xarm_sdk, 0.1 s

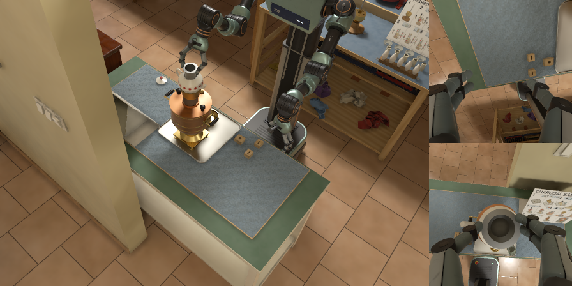R 724 -126 504, 48 -1 -88, 12 -99 8, 57, tips 0 -38 145, 12 32 146, -12 39 147. L 660 333 312, 1 1 -100, -27 -96 -1, 92, tips 0 55 145, 12 -55 146, -12 -54 147. Base. Camera 1679 754 1664, -48 -37 -80, -64 77 4
right.set_servo_cartesian([723.8, -125.9, 504.4, 174.6, -28.2, 9.6])
right.set_gripper_position(383)
right.move_thumb(0.0, -38.4, 145.2)
right.move_index(11.5, 31.8, 146.3)
right.move_middle(-11.5, 39.4, 146.6)
left.set_servo_cartesian([659.6, 333.0, 311.9, -179.6, -0.3, -15.6])
left.set_gripper_position(623)
left.move_thumb(0.0, 55.1, 145.3)
left.move_index(11.5, -54.7, 146.1)
left.move_middle(-11.5, -54.2, 146.6)
base.move(0.0, 0.0, 0.0)

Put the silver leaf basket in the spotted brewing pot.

right.set_servo_cartesian([724.7, -125.5, 499.4, 174.6, -28.3, 9.6])
right.set_gripper_position(284)
right.move_thumb(0.0, -33.4, 144.6)
right.move_index(11.5, 31.9, 146.3)
right.move_middle(-11.5, 31.8, 145.7)
left.set_servo_cartesian([659.6, 333.1, 312.0, -179.5, -0.3, -15.6])
left.set_gripper_position(621)
left.move_thumb(0.0, 55.6, 145.3)
left.move_index(11.5, -54.9, 146.3)
left.move_middle(-11.5, -54.7, 146.6)
